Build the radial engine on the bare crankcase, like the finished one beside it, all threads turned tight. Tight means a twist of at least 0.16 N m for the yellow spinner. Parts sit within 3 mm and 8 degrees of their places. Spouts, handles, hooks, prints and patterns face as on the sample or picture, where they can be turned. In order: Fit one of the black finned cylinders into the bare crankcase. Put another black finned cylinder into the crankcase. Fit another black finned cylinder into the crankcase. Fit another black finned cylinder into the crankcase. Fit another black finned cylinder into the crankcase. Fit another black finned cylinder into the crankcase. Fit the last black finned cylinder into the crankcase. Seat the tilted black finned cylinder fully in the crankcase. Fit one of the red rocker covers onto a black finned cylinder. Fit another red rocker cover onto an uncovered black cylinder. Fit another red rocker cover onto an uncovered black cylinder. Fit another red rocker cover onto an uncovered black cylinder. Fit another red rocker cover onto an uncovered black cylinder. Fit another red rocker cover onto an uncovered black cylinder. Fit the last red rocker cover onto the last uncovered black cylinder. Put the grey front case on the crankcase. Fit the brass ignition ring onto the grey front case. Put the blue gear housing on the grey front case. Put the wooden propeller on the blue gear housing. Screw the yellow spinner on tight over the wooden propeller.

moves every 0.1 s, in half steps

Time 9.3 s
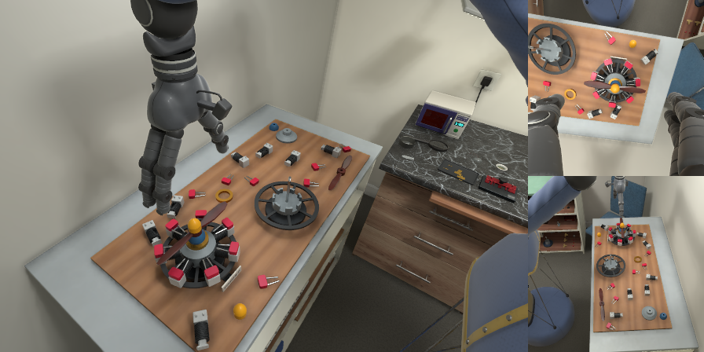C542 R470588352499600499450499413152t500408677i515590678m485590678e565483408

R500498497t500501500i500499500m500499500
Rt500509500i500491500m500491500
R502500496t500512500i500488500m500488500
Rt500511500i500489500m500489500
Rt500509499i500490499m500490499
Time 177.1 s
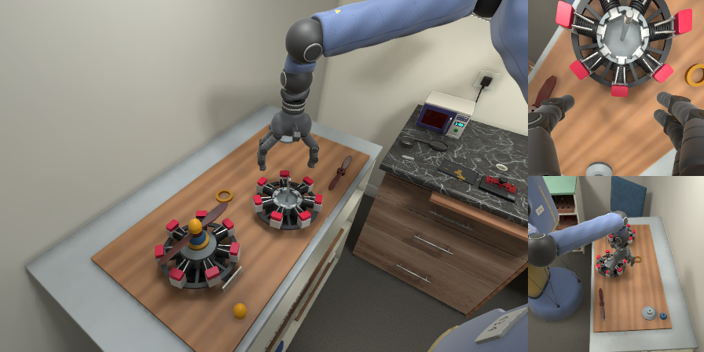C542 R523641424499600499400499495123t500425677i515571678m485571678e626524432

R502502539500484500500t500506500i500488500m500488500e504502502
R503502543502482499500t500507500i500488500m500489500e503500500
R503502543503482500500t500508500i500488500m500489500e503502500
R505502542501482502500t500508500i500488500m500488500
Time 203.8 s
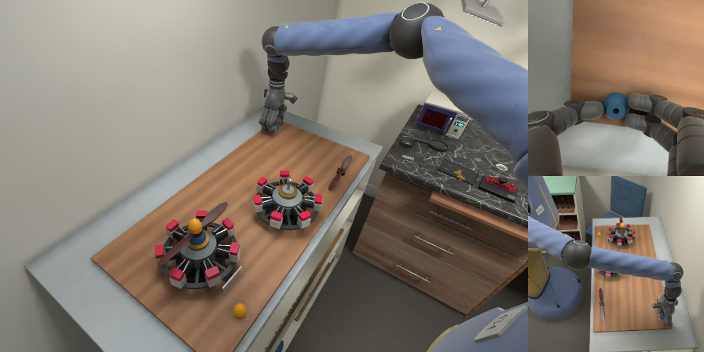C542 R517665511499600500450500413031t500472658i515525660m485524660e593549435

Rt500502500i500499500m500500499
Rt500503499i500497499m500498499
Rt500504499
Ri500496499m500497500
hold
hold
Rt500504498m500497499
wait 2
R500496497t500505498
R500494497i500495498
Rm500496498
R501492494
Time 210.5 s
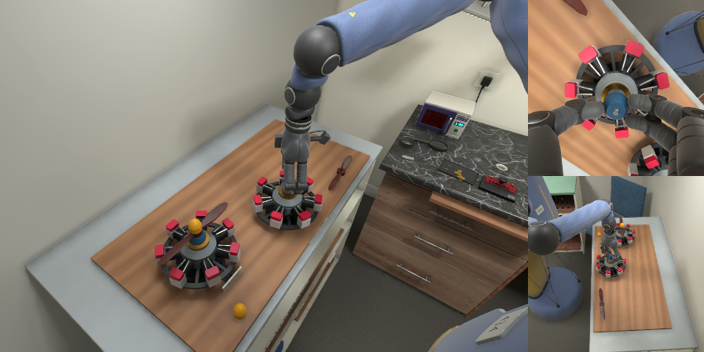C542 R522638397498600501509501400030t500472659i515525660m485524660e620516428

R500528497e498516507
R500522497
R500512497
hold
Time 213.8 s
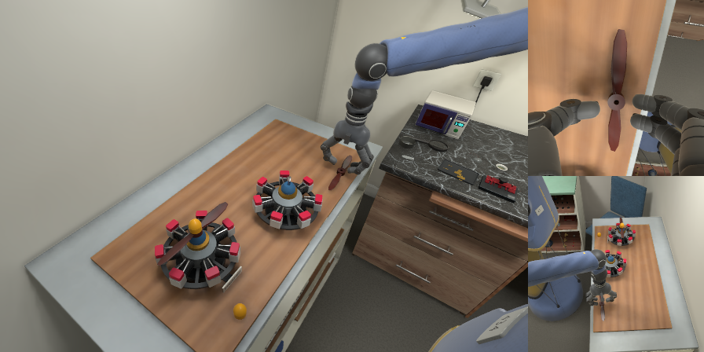C542 R573659442500600500586500449043t500466659i515531660m485532660e673537426

R500504497
R500512497
R499520498
R498522497e501526507
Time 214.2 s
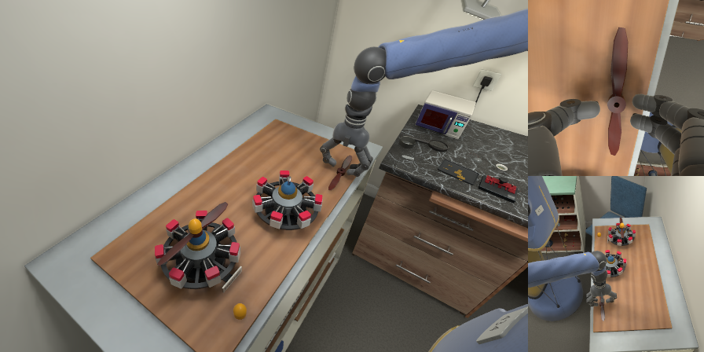C542 R573662442500600500586500449043t500466659i515531660m485532660e673538427

R499516496e505532506
R500510497e508526504
hold
hold
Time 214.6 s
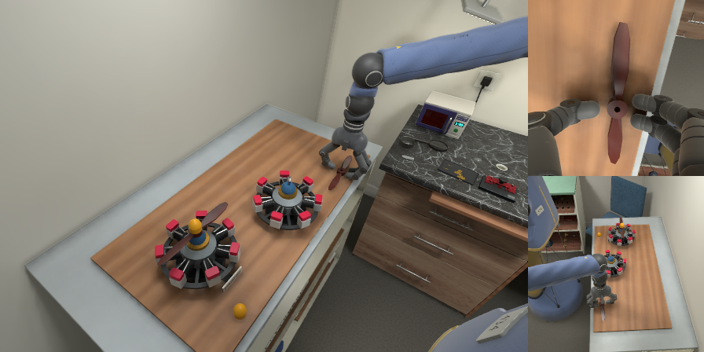C542 R573665442500600500586500449043t500466659i515531660m485532660e673542428

hold
R500498497t500502500i500495500m500495500
R500498497
Rt500505500i500495500m500495500
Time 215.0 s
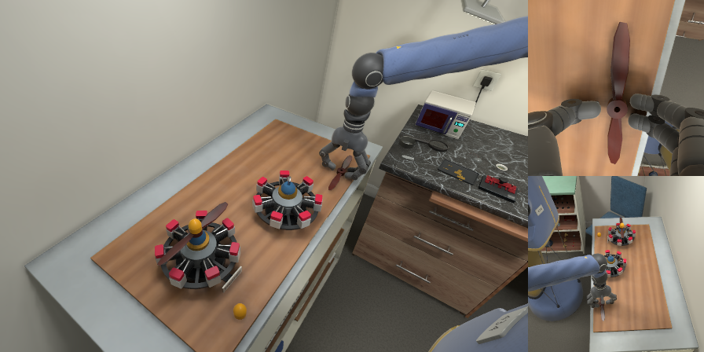C542 R573665442500600500586500449037t500468659i515528660m485528660e673543428

Rt500506500i500495500m500495500
Ri500495500m500495500
Ri500495500m500495500
Rt500503499i500495500m500495500
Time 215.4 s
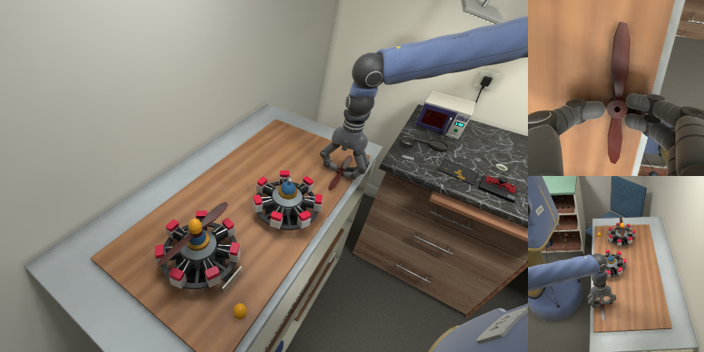C542 R573665442500600500586500449027t500473659i515522660m485523660e673542428

Rt500503499i500495500m500495500
Rt500504500i500495500m500495500
Rt500504500i500495500m500495500
Rt500499500i500499500m500498500
Rt500501499i500498499m500499499
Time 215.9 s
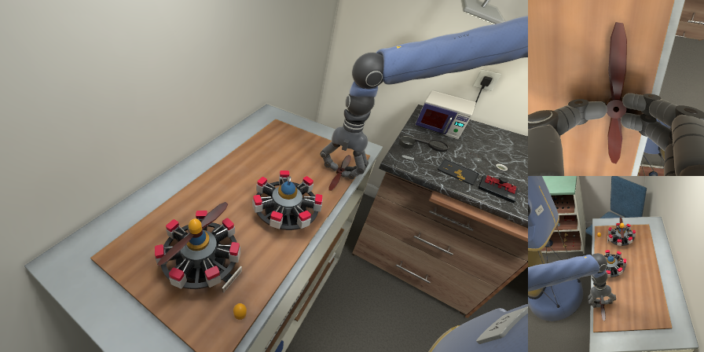C542 R573665442500600500586500449020t500475659i515518661m485518661e673542427

Rt500503498i500497498m500497498
Rt500506497i500496497
Rm500497498
Rt500506498i500495498m500495498
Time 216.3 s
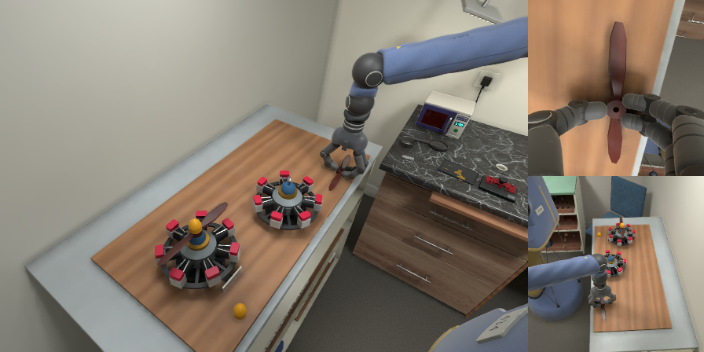C542 R573665442500600500586500449019t500477658i515518660m485518660e673542428

hold
hold
Ri500494498
hold
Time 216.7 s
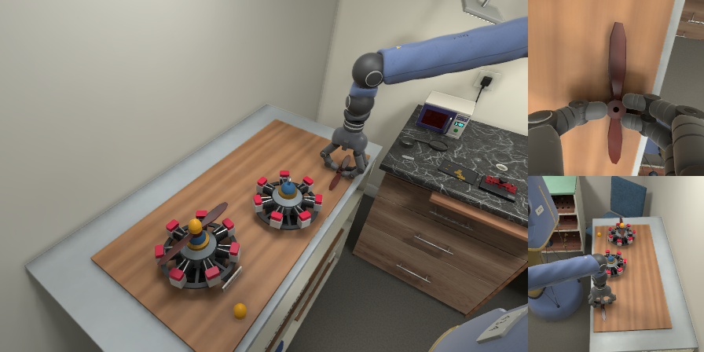C542 R573665442500600500586500449019t500477658i515518660m485518660e673542428

hold
hold
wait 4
R500496497
hold
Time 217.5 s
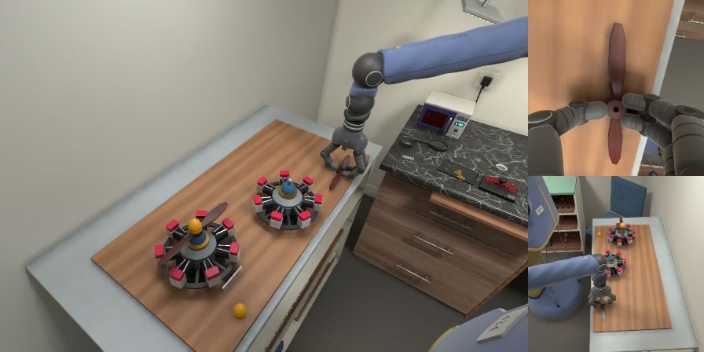C542 R573665442500600500586500449019t500477658i515518661m485518660e673542428

R499494498
hold
R500490497
R500484497
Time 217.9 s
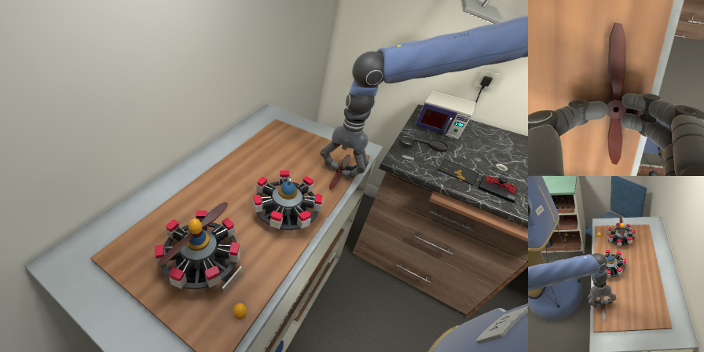C542 R573664443500600500586500449019t500477658i515518661m485518660e673542427

R497468492
R492446486
R481432472500502500500
R467428452e483466498
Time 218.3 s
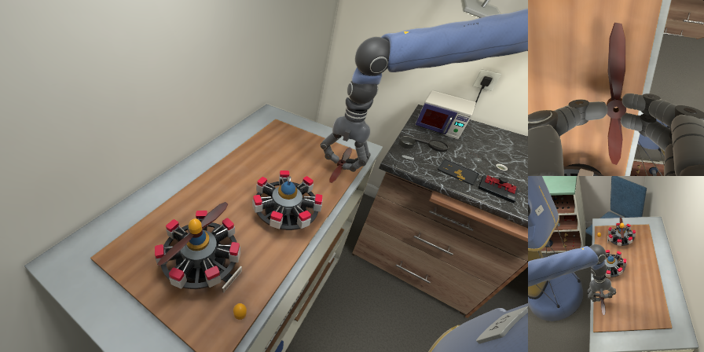C542 R570652438499600500585501448019t500477658i515518661m485518660e674539426

R455434436500502500500e470460501
R446442428499504498500e454462506
R443450423499504498500e445464507
R438452424e442462507
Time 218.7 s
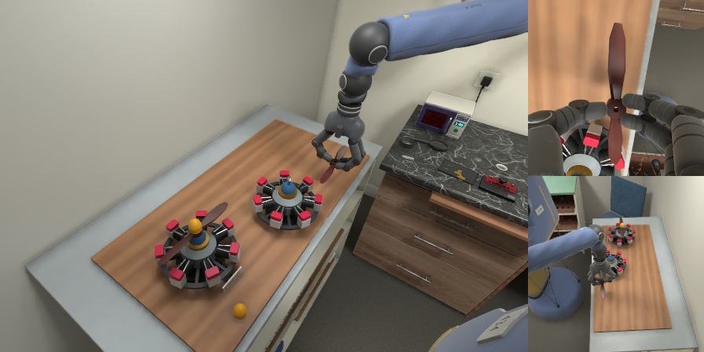C542 R558640423499600501584501446019t500477658i515518661m485518660e664529427

R435454429498502501500e440462504
R433454433498504501500e430462501
R426452438500504500500e426462502
R422452442497504500500e419456497
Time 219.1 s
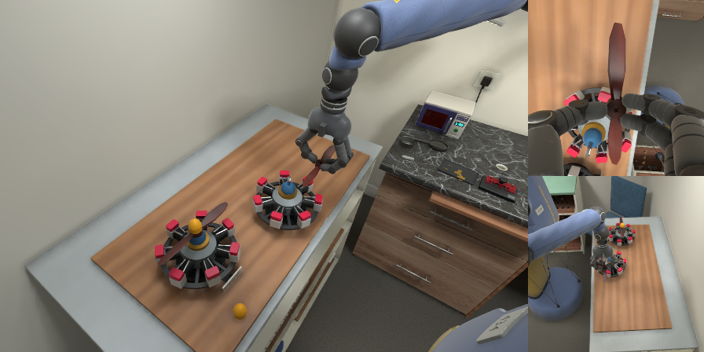C542 R543631409499600501583501444019t500477658i515518661m485518660e648519428

R417456446497504500500e414434484
R417460448e413436479
R424476455501502502500e425464488
R438500462i500494496e436494499
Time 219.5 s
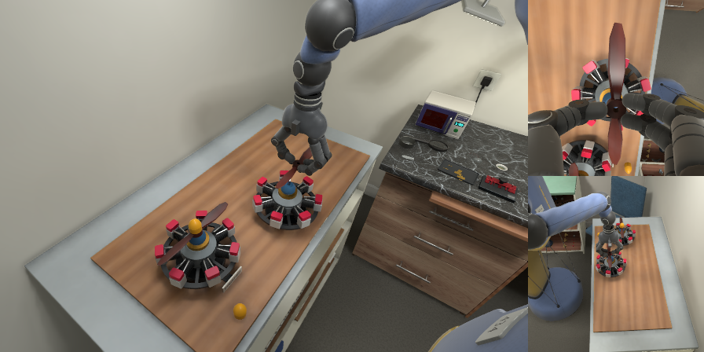C542 R525625399500600501581501442019t500477658i515518661m485518660e628506424

R460518475498502501500e457510506
R483522488
R498516497
hold
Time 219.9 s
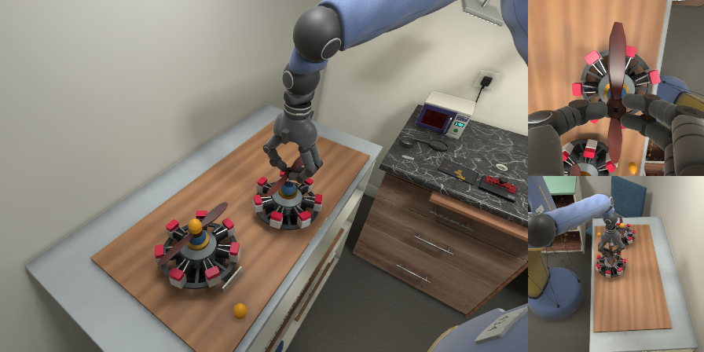C542 R522629398500600500581500441019t500477658i515518660m485518660e621508425

hold
R499496496
hold
R500498497500502500500
